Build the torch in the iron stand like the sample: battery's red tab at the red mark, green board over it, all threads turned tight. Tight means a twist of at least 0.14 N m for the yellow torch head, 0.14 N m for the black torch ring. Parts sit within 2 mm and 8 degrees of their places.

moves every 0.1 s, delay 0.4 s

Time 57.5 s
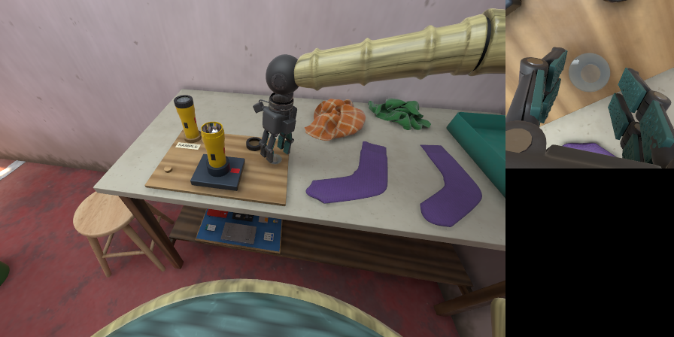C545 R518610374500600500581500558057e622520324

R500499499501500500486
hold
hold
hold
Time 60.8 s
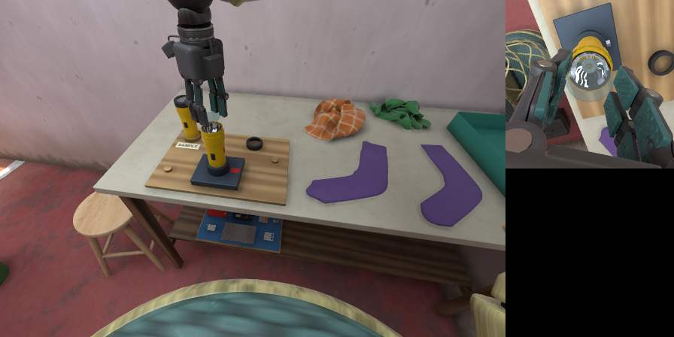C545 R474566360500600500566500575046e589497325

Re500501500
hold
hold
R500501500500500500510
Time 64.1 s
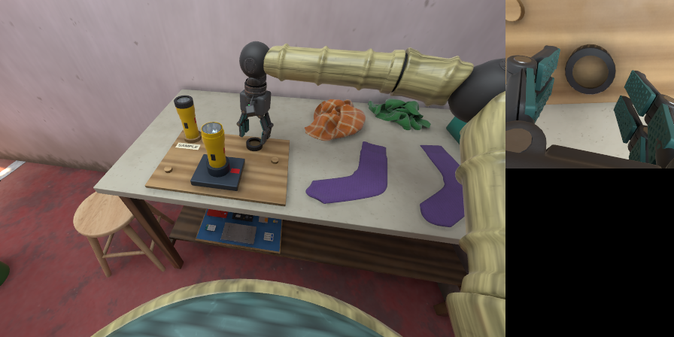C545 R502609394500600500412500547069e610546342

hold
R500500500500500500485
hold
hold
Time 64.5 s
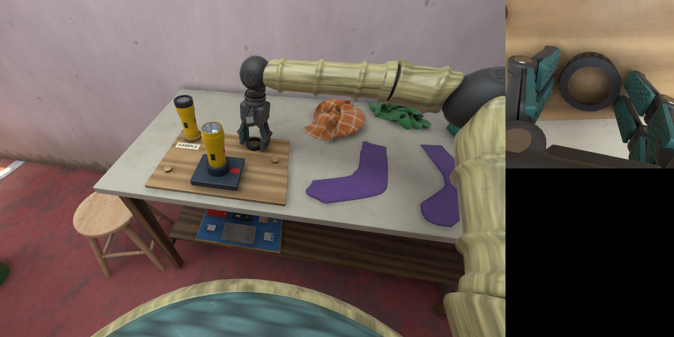C545 R501615394500600500412500547069e610550343

hold
hold
R500500500500500500495
hold
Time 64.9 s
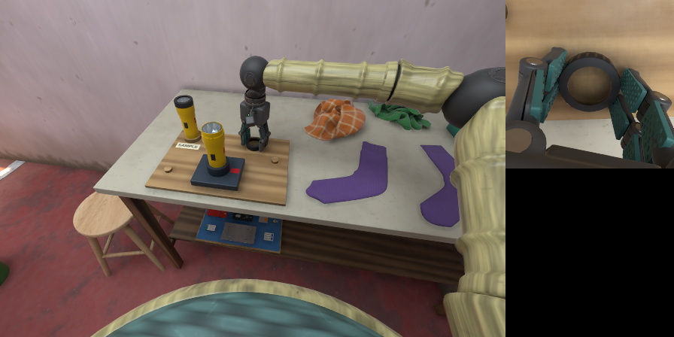C545 R501615394500600500412500547057e610550343

hold
R500486500500492500500
R499471500500482500500e500489497
R499455499500472500500e499487497
R499445499500465500500e496483497
R496440496500462500500e495479496
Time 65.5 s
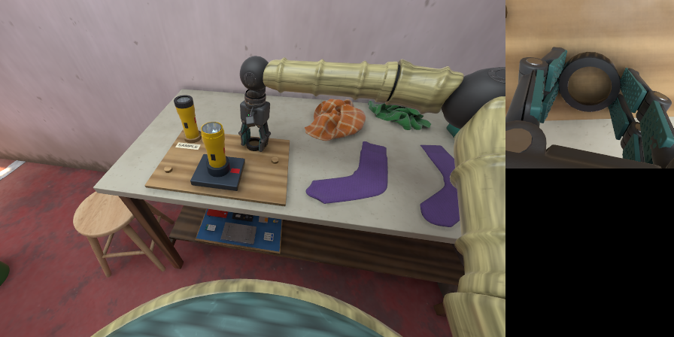C545 R501615394500600500412500547057e610550343

R491440489500460500500e492479497
R483448478500459500500e487482500
R475456469500459500500e486485501
R468468461500460500500e481489504
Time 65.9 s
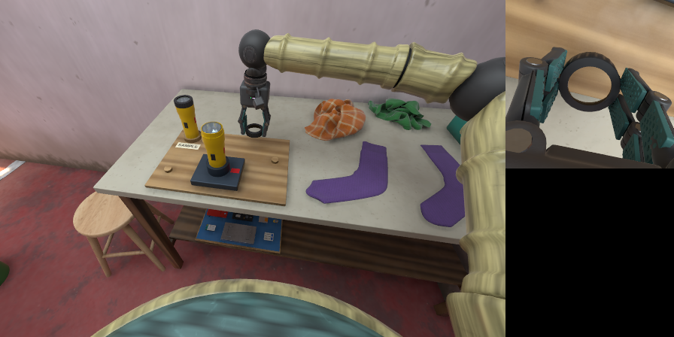C545 R501597394500600500400500510057e610544342

R464477456500460500500e478492506
R464483454500461500500e476496508
R466487456500463500500e476500509
R473494465499471500500
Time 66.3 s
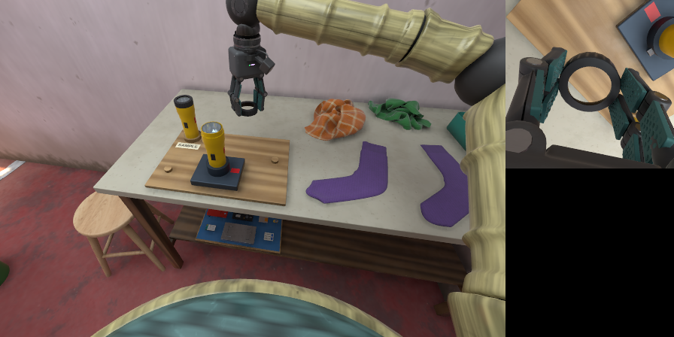C545 R495574385500600500413500450057e605536341

R481499476499480500500
R491500488499490500500
R497501496
hold
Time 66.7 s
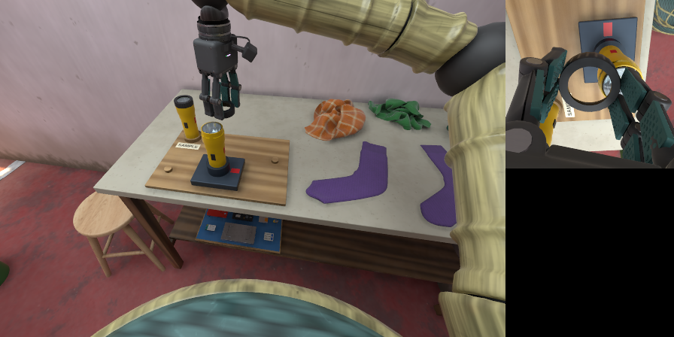C545 R479566366500600501456501410057e595534344

hold
R500507500
R500514500e502510503
R500516501
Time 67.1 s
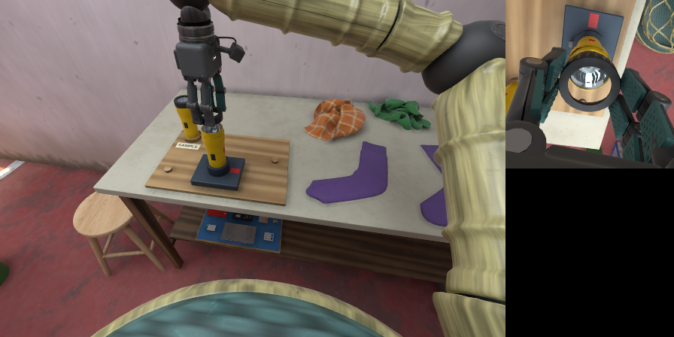C545 R475565360500600500473500404057e591533345

R500512501
R500506500
hold
hold
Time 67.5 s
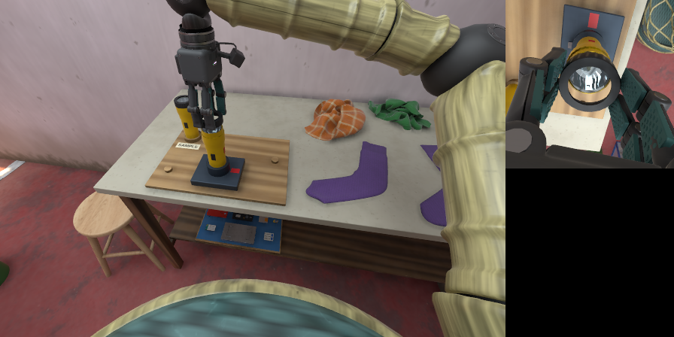C545 R475569360500600500473500404057e592535346

hold
R500501499
R500503499
R499505500
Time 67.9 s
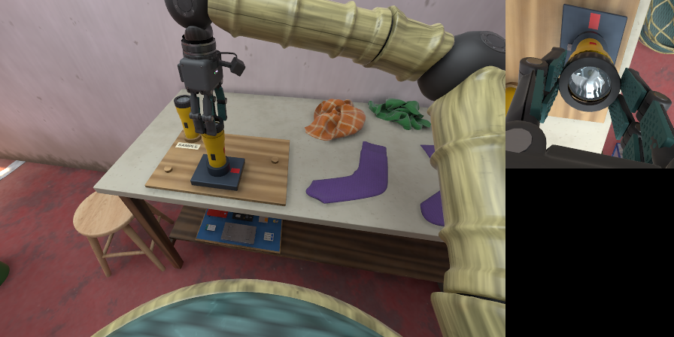C545 R475572360500600500473500404057e592537346

R500506500
R501506500
R500500500500500500500
hold
hold
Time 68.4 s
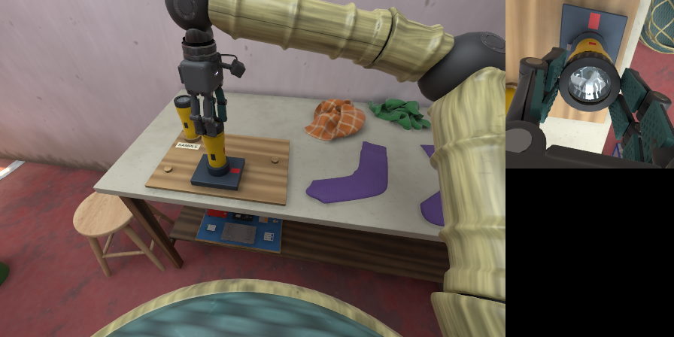C545 R474573360500600500473500404057e592538347

hold
hold
hold
R500500500500522500500e501492497
